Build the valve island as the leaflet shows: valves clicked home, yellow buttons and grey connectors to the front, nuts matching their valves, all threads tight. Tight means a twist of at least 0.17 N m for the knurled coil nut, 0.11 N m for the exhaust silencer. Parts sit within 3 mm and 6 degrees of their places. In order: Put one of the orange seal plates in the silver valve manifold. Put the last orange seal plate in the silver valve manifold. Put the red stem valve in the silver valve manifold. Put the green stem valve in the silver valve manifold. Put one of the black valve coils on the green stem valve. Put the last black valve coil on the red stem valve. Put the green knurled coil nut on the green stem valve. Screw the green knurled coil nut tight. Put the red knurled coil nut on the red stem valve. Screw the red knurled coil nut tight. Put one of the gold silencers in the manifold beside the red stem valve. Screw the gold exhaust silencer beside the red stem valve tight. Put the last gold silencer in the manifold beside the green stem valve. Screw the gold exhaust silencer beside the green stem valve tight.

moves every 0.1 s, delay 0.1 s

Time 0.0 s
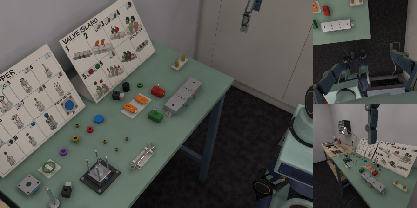C548 R586686523500600500546500589138e629608447

hold
B500502500
B501507500
B502514500
B503520500
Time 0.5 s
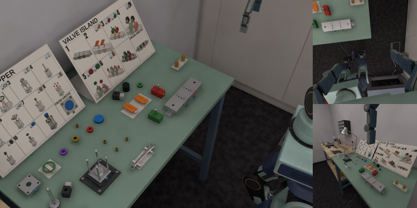C548 R585686522500600499546501589138e628608446

B503525500
B504530500
B504533500
B504534500
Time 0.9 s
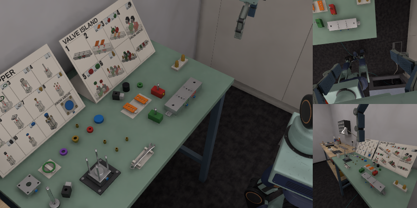C548 R578686512500600499546501589138e622608438

B504533500
B505532500
B504529500
B503524500
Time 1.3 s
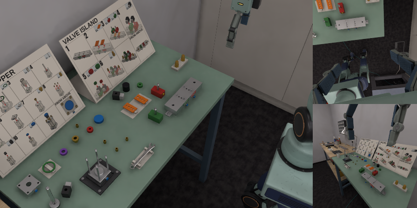C548 R569686499500600500546500589138e612608423

B502518500
B502513500
hold
B506500500
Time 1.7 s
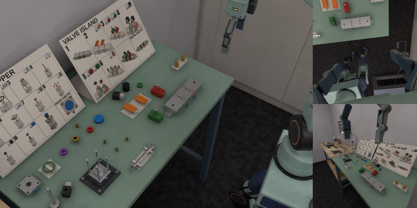C548 R565686494500600500546500589138e609608418

B518497500
B534496500
B547494501
B553494501
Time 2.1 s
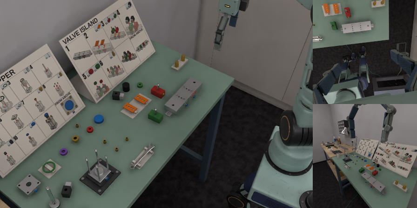C548 R555686501500600500546500589138e598608425

B553494501
B546494500
B534495500
B519498500
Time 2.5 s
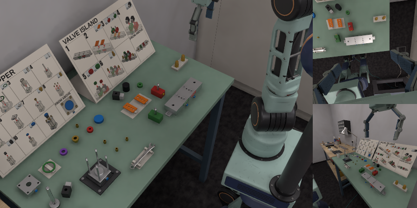C548 R539686513500600499546500589138e584608435

hold
hold
hold
hold
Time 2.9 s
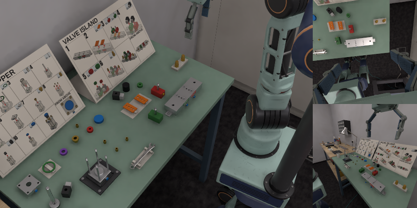C548 R537686514500600500546500589138e580608438

hold
hold
hold
R494504499500500500497
R487510497500501500485
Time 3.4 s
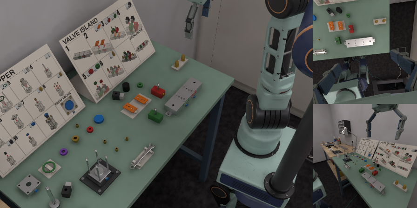C548 R537686514500600500546500589138e580608438

R476519494
R467528492500502500473
R459535491500502500500
R454541489500502500468
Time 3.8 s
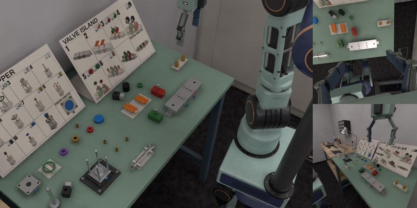C548 R525696511500600499548500588112e577610445

R453543489501503501500
R454545490501503501471
R458547490500503501500
R460550491500503501467
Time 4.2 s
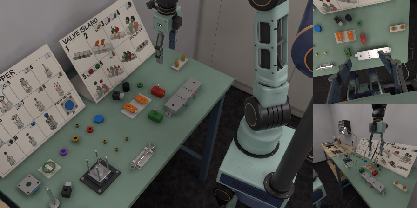C548 R505716506501600499552500586074e568615458

R463552492501503501500
R466553492501503501490
R472555493500503501500e472524525
R478556495500503502500e474525523
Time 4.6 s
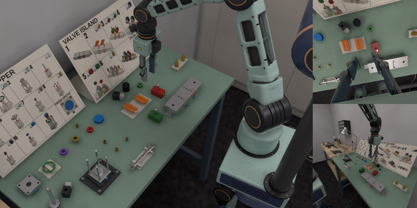C548 R491736502501600500555500583044e557622466

R486548498501502502500e479522517
R493537499501501501500
R497524500
R499514501501501501500
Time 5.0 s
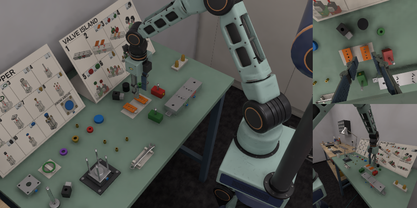C548 R484757500501600499558500582044e547632475

R500507501
R501504500
hold
hold
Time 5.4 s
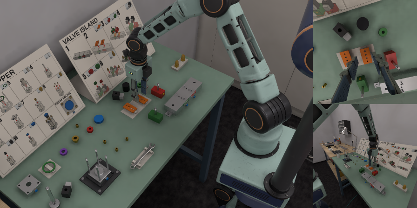C548 R484761501500600500559500581044e546634475

hold
R501504501
R502509502
R502511502
R502509501
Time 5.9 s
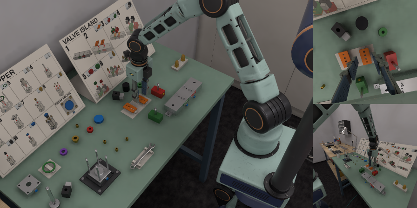C548 R484763501500600500559500581044e545635476

hold
R500501500
hold
R499500500500500499479
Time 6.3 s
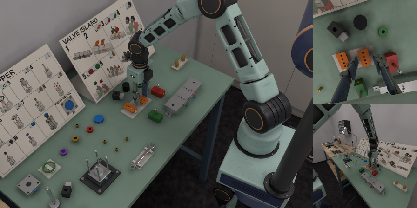C548 R485765501500600500559500581044e545636477

hold
hold
R501500500
hold
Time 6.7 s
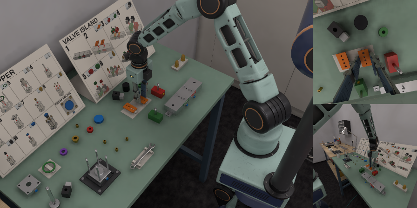C548 R484765501501600500559499581029e544636477

hold
R500500500500500500492
hold
hold
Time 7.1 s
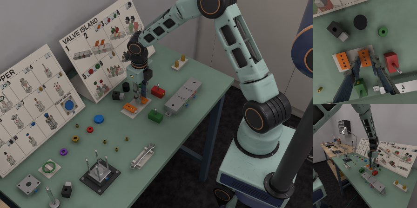C548 R485765501501600500559499581029e544636477

hold
hold
R500493500500501500500
R500485500500505500500
R504476501500520500500
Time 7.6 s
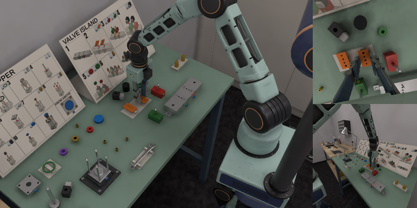C548 R485762501501600500561499579029e545634476

R509470502500537500500
R517469503500548500500
R524473504499553500500
R529480506499555501500e515482482
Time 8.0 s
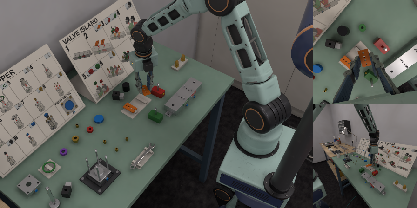C548 R490751502500600500594500534029e548627469

R532486507500555500500e514485484
R533491507500555499500e511488485
R532495506500555499500
R532498506500554500500
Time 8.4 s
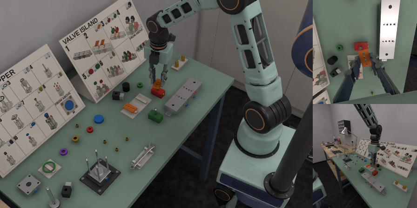C548 R505745506500600500583500444029e555620459

R533500506500555500500
R534503507500555499500
R534505507500555499500
R535509507500554500500
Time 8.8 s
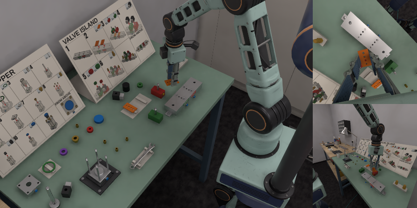C548 R518746508500600500523500403029e557617456

R534512507500552500500
R528515505500544499500
R519516504500533499500e497504507
R510514502501520499500
